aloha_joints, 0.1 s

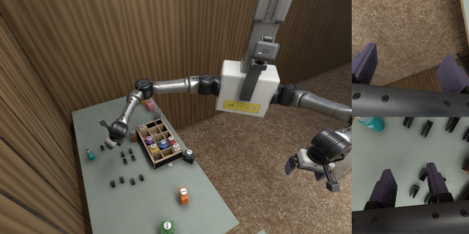R joints 85 76 -89 79 61 -94 -74, 467 -686 137, -11 -48 -87, -98 22 0, 48. L joints 114 36 -96 88 109 -98 53, 552 191 334, 0 0 -100, 0 -100 0, 94. Torso joints 242. Camera 1001 -194 961, -70 -16 -70, -23 97 0
[1.995, 0.626, -1.683, 1.541, 1.910, -1.719, 0.921, 1.00, 1.486, 1.327, -1.555, 1.385, 1.065, -1.648, -1.297, 0.51, 0.242]

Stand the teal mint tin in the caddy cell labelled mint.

[1.994, 0.626, -1.683, 1.541, 1.910, -1.718, 0.921, 1.00, 1.522, 1.290, -1.629, 1.216, 0.981, -1.506, -1.477, 0.51, 0.242]
